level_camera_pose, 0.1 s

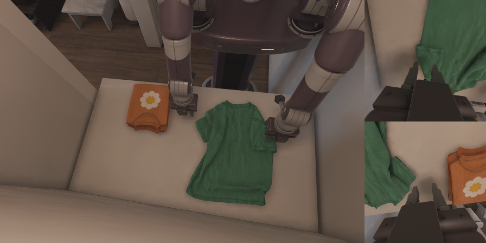R -61 815 335, 0 100 0, -99 0 15, 36. L 258 818 228, 0 100 -1, -99 0 14, 36. Base. Camera 916, -9 94 34, 100 9 0
R485704334500600500401500515036 L564705307500600499401500514036 B500500500

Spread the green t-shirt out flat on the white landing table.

R487706332500600499401500514034 L562707306500600499401500514034
